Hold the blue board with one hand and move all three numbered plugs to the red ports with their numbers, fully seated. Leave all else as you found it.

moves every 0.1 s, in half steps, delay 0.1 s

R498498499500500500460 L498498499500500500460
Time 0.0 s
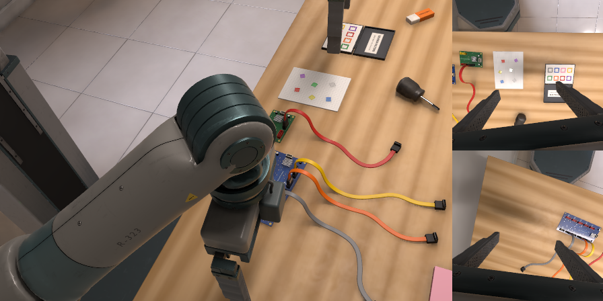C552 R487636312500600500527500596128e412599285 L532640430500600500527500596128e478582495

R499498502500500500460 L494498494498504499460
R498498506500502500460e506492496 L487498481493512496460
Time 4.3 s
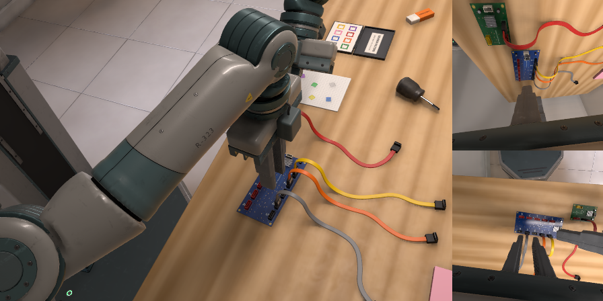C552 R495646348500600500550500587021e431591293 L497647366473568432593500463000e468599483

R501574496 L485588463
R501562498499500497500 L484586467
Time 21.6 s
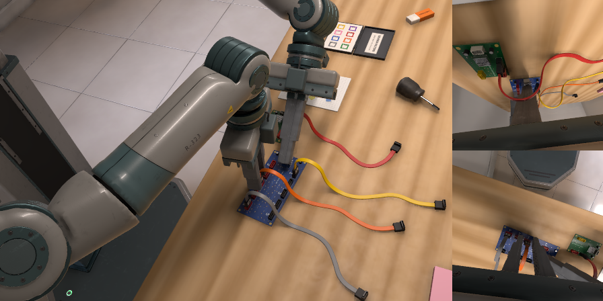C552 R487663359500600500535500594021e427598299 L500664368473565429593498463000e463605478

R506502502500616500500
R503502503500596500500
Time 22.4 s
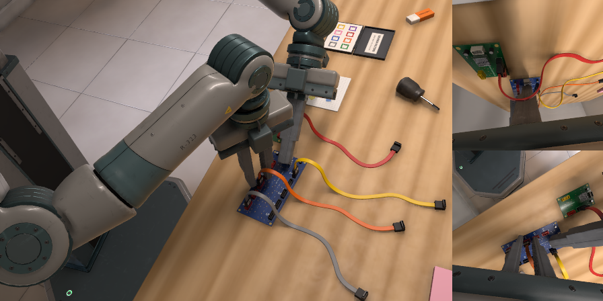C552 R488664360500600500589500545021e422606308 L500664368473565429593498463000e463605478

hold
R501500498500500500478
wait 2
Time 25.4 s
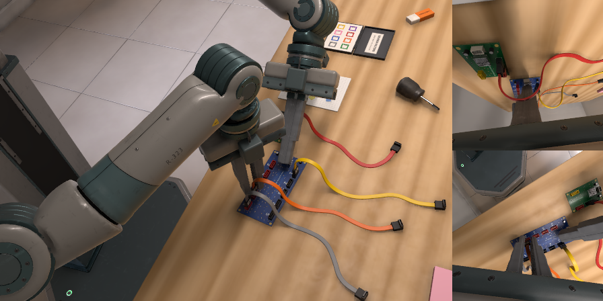C552 R485662355502600500589498545013e418606302 L500664368473565429593498463000e463605478

R500508500
R500510500
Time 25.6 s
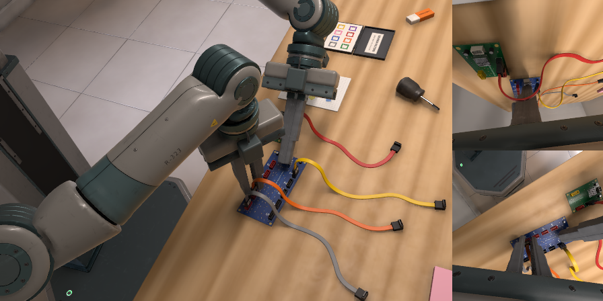C552 R485663355502600500589498545013e418606302 L500664368473565429593498463000e463605478

R500512500
R500512500
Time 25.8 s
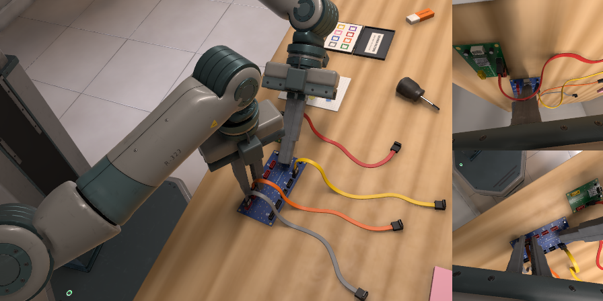C552 R485663355502600500589498545013e418606302 L500664368473565429593498463000e463605478

hold
hold
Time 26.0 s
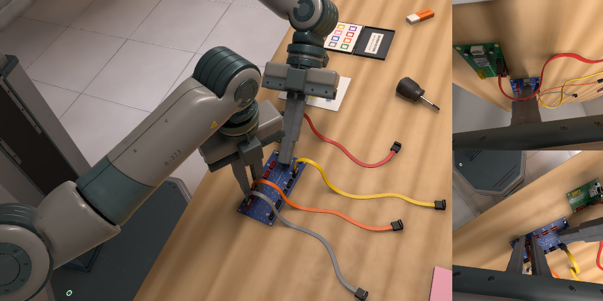C552 R485663355502600500590498544013e418607302 L500664368473565429593498463000e463605478

R501516498500498500500
R501520498
R501526498
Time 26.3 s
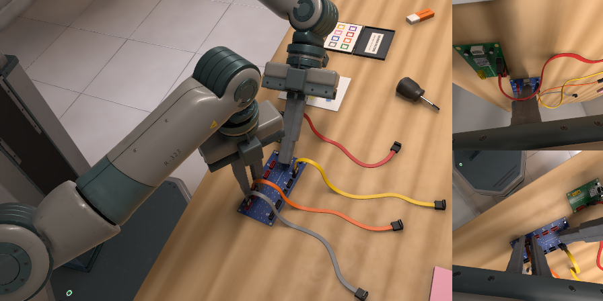C552 R485664355502600500589498545013e418607302 L500664368473565429593498463000e463605478

R501530498
R501528498
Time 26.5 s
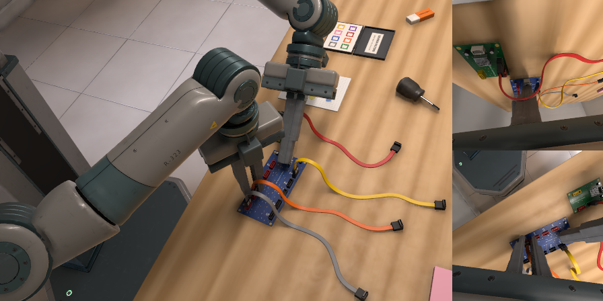C552 R485664355502600500589498545014e418607303 L500664368473565429593498463000e463605478

hold
R500508500
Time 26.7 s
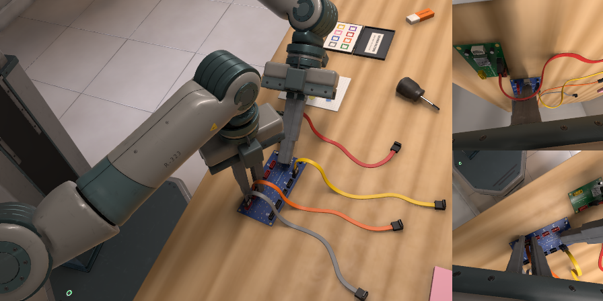C552 R485665355502600500589498545014e417607303 L500664368473565429593498463000e463605478

R500496500
R500494500
hold
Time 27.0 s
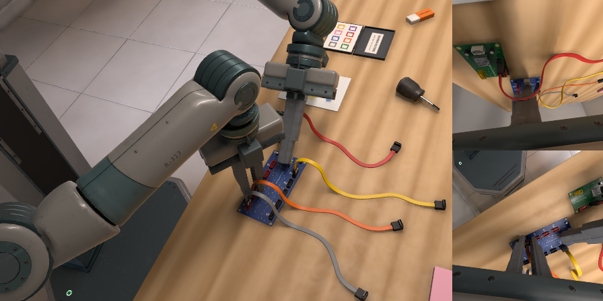C552 R485665355502600500589498545013e417607303 L500664368473565429593498463000e463605478

hold
hold
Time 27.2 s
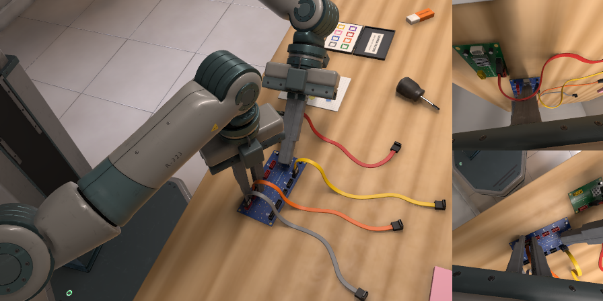C552 R485665355502600500589498545013e417607303 L500664368473565429593498463000e463605478

R501496498
R501500498500500500510
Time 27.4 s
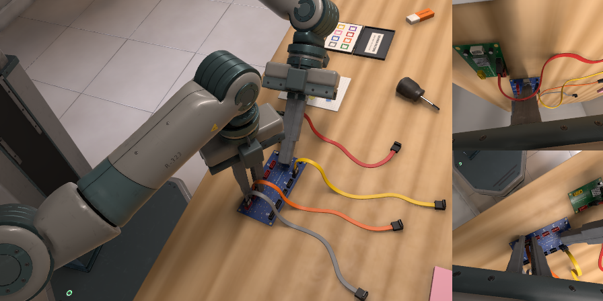C552 R485665355502600500589498545013e417607303 L500664368473565429593498463000e463605478

R501500498500500500505
R500498500 L487538508
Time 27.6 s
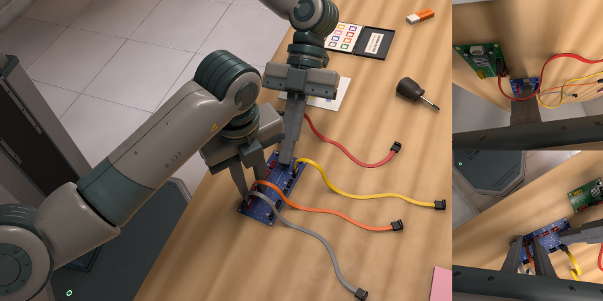C552 R485665355502600500589498545023e417607303 L500664368473565429593498463000e463605478

R499480502 L487516508
R498452506499500502503 L489492509
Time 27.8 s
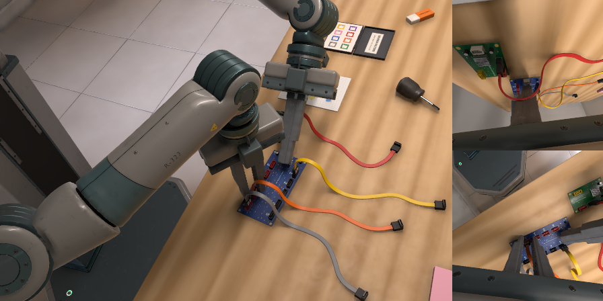C552 R485665355502600500589498545018e417607303 L500664368473565429593498463000e463605478

R503416509e539466486 L491486508
R514396515e566436474 L496488505
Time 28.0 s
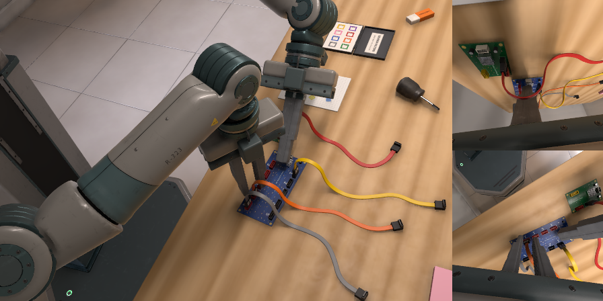C552 R485661355502600500589498545021e418607303 L499664369473567431593500463000e463604479

R545412528e592420491 L497494503
R576448543499500502500e597430531 L497508503
